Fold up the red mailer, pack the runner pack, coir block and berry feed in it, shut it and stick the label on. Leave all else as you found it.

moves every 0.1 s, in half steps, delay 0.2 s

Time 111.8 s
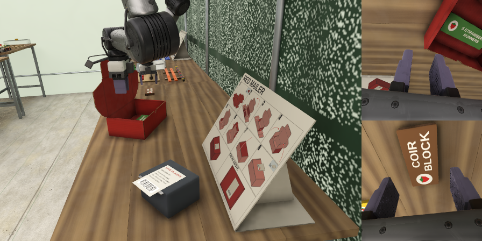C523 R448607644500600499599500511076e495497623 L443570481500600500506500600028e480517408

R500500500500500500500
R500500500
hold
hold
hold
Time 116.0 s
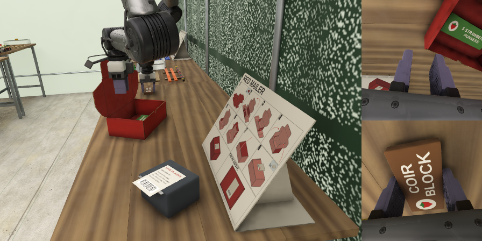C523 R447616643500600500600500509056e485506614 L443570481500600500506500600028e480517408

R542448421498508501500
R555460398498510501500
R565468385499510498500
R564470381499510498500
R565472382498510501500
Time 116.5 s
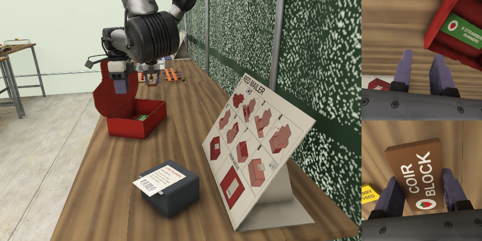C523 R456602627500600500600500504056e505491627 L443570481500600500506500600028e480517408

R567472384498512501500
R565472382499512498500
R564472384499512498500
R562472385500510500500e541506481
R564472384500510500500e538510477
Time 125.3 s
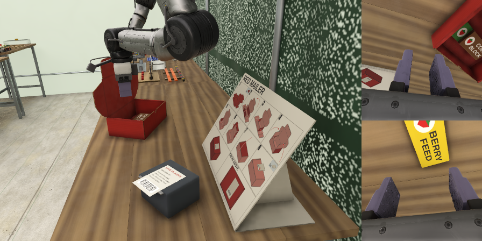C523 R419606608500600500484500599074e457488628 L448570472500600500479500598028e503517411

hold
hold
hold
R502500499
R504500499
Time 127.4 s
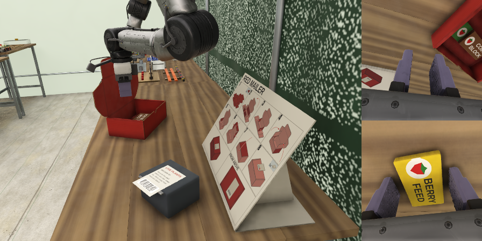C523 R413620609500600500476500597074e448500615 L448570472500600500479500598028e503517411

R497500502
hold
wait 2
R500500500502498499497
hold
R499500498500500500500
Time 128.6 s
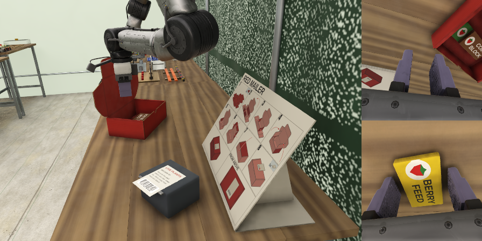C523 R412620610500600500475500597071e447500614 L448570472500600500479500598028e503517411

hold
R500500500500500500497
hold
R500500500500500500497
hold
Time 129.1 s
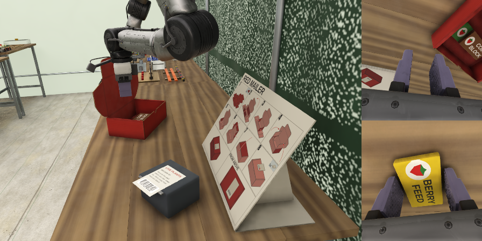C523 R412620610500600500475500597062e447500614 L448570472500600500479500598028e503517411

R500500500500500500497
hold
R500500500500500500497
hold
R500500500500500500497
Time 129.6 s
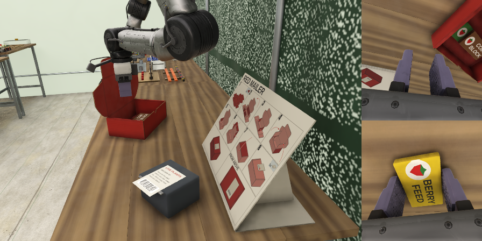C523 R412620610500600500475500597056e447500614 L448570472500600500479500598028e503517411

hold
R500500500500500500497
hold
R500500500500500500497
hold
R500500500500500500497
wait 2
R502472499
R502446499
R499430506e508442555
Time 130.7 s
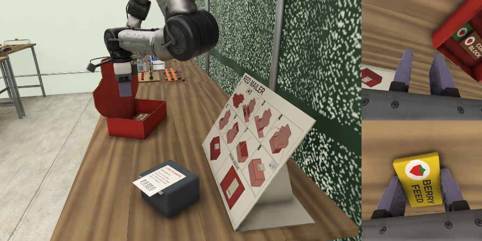C523 R412620610500600500475500597051e447500614 L448570472500600500479500598028e503517411

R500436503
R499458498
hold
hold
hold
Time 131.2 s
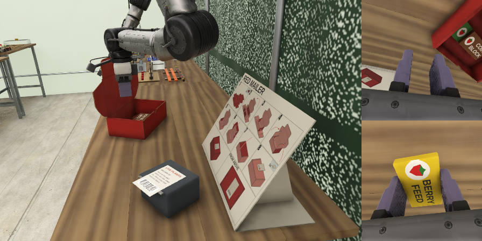C523 R412606610500600500475500597051e450489625 L448570472500600500479500598028e503517411

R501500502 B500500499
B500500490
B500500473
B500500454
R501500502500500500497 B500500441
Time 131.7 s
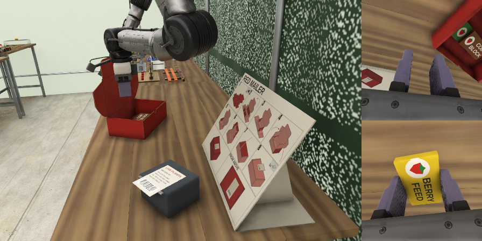C523 R414606611500600500477500597048e451489626 L447570472500600500481500598028e502517411

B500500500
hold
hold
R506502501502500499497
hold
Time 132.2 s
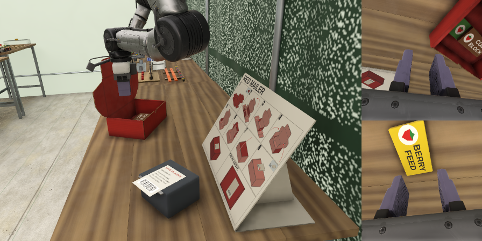C523 R419606613500600500482500598045e459489627 L446570474499600500486500599028e497517410

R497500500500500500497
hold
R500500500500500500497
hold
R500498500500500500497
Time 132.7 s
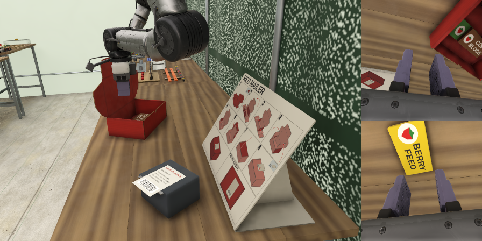C523 R420606614500600500482500598036e459489627 L446570474500600500486500599028e497517410

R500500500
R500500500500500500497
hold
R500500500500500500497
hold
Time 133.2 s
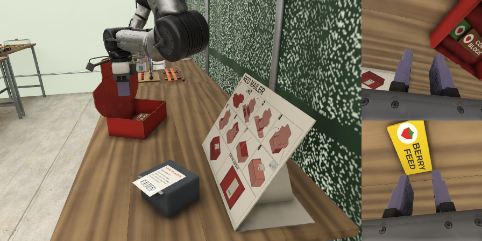C523 R420606614500600500482500598030e459489627 L446570474500600500486500599028e497517410

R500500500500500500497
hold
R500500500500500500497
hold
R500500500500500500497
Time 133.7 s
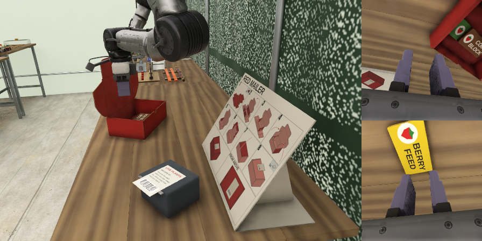C523 R420606614500600500482500598021e459489627 L446570474500600500486500599028e497517410

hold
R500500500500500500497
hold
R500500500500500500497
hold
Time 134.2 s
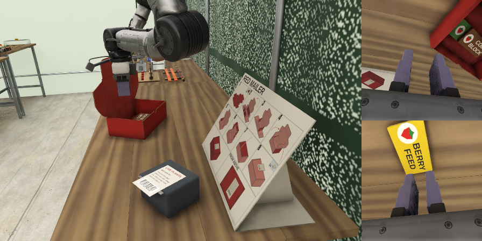C523 R420606614500600500482500598015e459489627 L446570474500600500486500599028e497517410

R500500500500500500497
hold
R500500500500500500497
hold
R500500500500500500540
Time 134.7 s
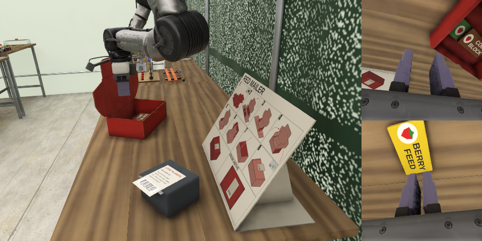C523 R420606614500600500482500598004e459489627 L446570474500600500486500599028e497517410

R495506497500498500540
R489512493500498500540
R484514490500498500540
R484514490500498500540
R485514491500498500540
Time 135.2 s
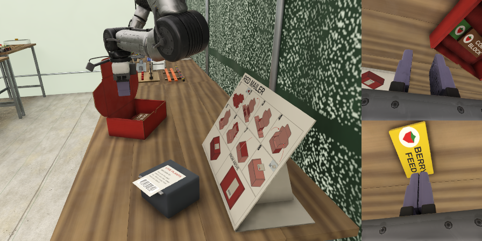C523 R419607614500600500481500598000e458490626 L446570474500600500486500599028e497517410

R486516488500496500540
R484516490500496500540
R484516490500498500540
R491510495500500500540
R498504497500498500536
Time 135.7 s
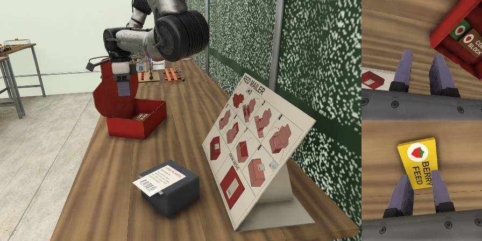C523 R415611611500600500479500598034e454494622 L446570474500600500486500599028e497517410

hold
hold
hold
R498518501500502500500
R500534503
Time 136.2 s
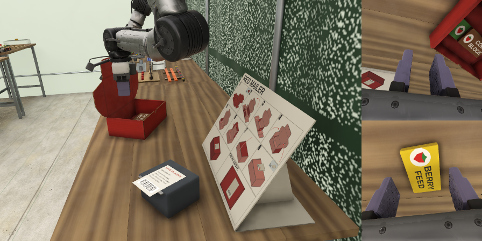C523 R414612610500600500478500597074e453495620 L446570474500600500486500599028e497517410

R500540500
R500534500
R498520501
hold
hold
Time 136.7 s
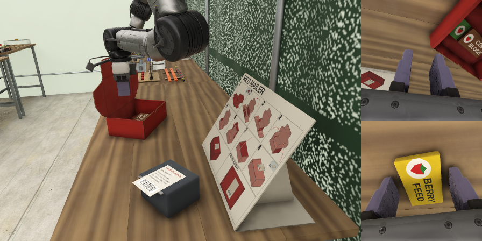C523 R414620610500600500479500598074e452501614 L446570474500600500486500599028e497517410

hold
hold
R500500500500500500497
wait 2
R500500500500500500497
hold
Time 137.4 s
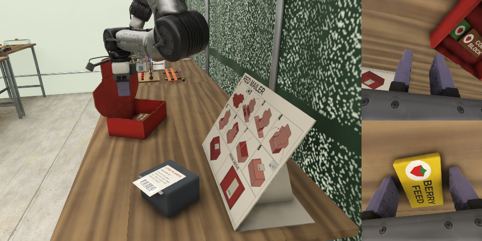C523 R414620610500600500479500598072e452502613 L446570474500600500486500599028e497517410

R500500500500500500497
hold
R500500500500500500497
hold
R500500500500500500497
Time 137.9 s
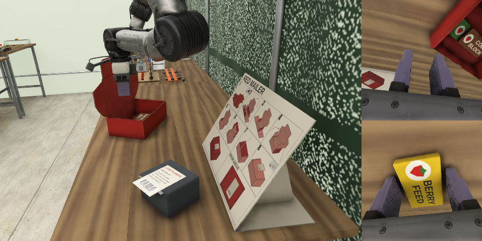C523 R414620610500600500479500598066e452502613 L446570474500600500486500599028e497517410

hold
R500500500500500500497
hold
R500500500500500500497
hold
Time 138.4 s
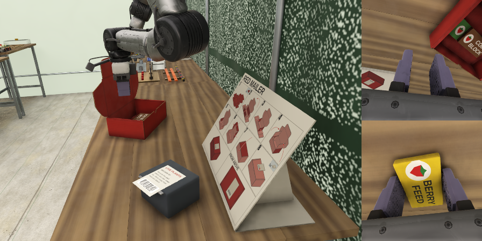C523 R414620610500600500479500598057e452502613 L446570474500600500486500599028e497517410

R500500500500500500497
hold
R500500500500500500497
hold
R500500500500500500497
R500500500500500500497
hold
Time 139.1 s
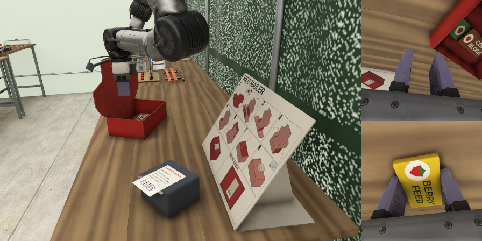C523 R414620610500600500479500598051e452502613 L446570474500600500486500599028e497517410

R500500500500500500497
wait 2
R500472500
R500444500
R500428503
R500434500e511448550
R500460497e505466529
R500484500
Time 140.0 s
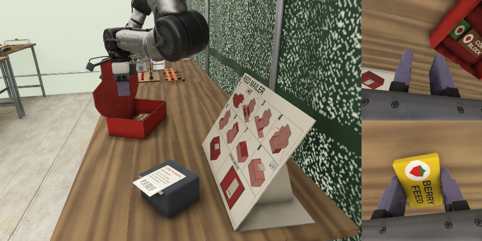C523 R414609611500600501479500598051e454495621 L446570474500600500486500599028e497517410

hold
hold
B500500499
B500500489
B500500471
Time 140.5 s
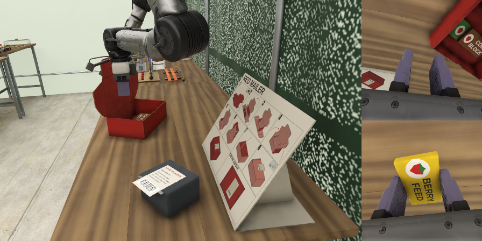C523 R414606610500600500479500598051e454490625 L446570474500600500486500599028e497517410

B501500454
B501500444
B500500445
B499500456
B500500475
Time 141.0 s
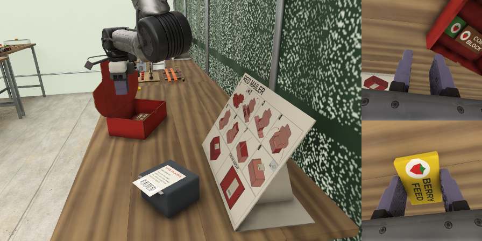C523 R430606618500600500492500600051e469490627 L443570479500600500499500600028e487517409

hold
hold
hold
hold
hold
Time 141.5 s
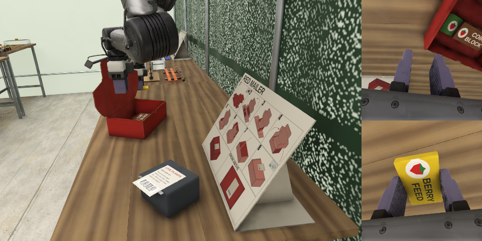C523 R438606621500600500498500600051e480490627 L443570481500600500506500600028e480517408

R529488459500486500500
R560476417500472500500
R578472395500466500500
R574472396500466500500
R572470397500466500500
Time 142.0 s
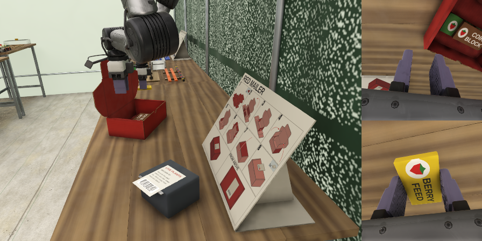C523 R443604613500600500489500599051e485489629 L443570481500600500506500600028e480517408

R573470399499466498500
R575470398499466498500e525506496
R572472397500466500500e519512492
R572472397500466500500
R571472396499466498500
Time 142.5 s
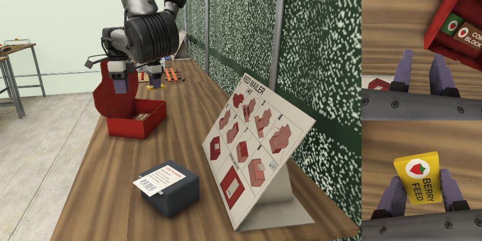C523 R464595584500600501456500590051e495488630 L443570481500600500506500600028e480517408

R562474398499466498500
R546478397498466501500
R515486399498466501500e471548459
R480494401500466500500
R442502403500466500500
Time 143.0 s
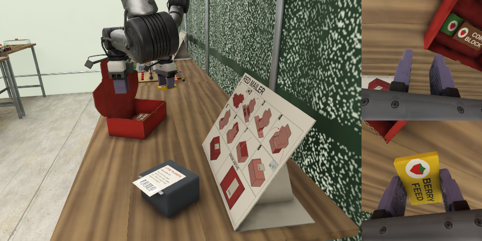C523 R479589558500600500431500573051e498496624 L443570481500600500506500600028e480517408

R423508403500466500500
R415510404500466500500e399548424
R415510404500466500500e397538421
R415510404499466498500
R421510409499468498500
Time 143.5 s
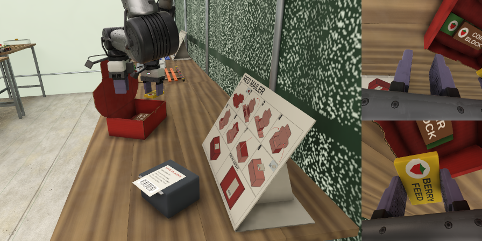C523 R463590533500600500413500548051e479510608 L443570481500600500506500600028e480517408

R449506441500480500500
R480502478500492500500
hold
hold
R496534501
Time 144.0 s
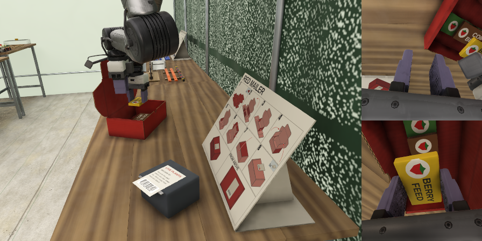C523 R450592517501600500405500531051e462515592 L443570481500600500506500600028e480517408

R494568502
R494584502
R494578502e502516468
R497556502e500512474
R498532501e500506484
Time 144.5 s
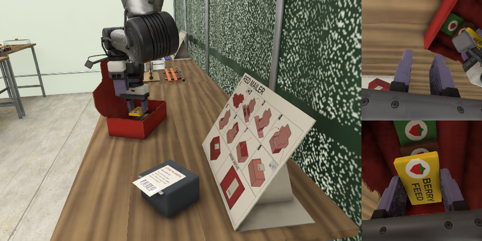C523 R449605518501600500405501532051e463517588 L443570481500600500506500600028e480517408

R500512500
R500506500
hold
hold
R500500500
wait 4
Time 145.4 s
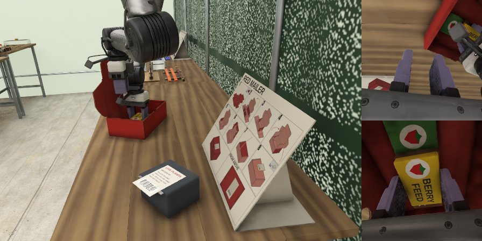C523 R448611518500600500405500532051e463519584 L443570481500600500506500600028e480517408

hold
hold
hold
R500500500500500500519
hold
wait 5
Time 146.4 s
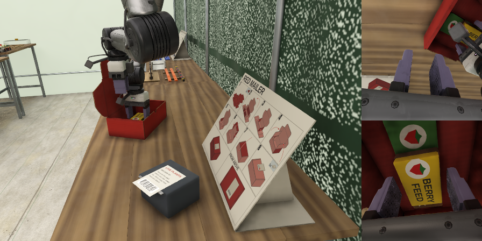C523 R448611518500600500405500532070e463519584 L443570481500600500506500600028e480517408

hold
R504454499
R510408500
R526394510
R547410521e516478556
R579434539e538478562
R595456550e554480562
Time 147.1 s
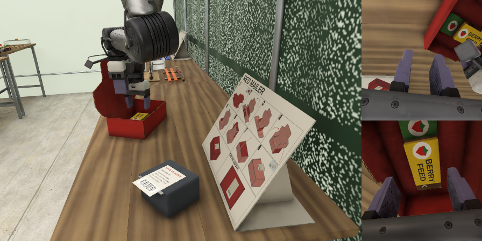C523 R451596519500600500405500532070e464516592 L443570481500600500506500600028e480517408

R572478537
hold
R500500500
hold
hold
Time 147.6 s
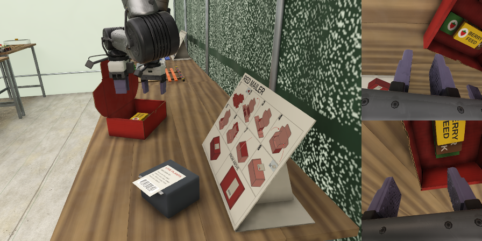C523 R467586527500600500405500532070e472512603 L443570481500600500506500600028e480517408

hold
B500500504
B500500515
B500500532
B500500548
